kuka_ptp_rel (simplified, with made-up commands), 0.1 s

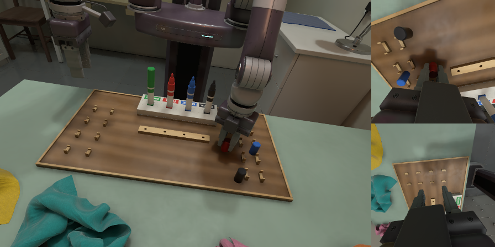R joints 7 24 23 89 -1 43 76, 478 -242 190, 0 -1 -100, -99 -13 0, 45. L joints -2 46 28 74 0 32 -23, 513 173 45, 0 0 -100, -41 -91 0, 22. Torso joints 716. Base. Camera 941 51 465, -75 -1 -66, -12 99 12

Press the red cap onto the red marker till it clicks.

L: PTP_REL {A1 -1.41, A2 -4.12, A3 0.34, A4 3.08, A5 -0.06, A6 0.61, A7 6.36}
L: GRIP(0.0)
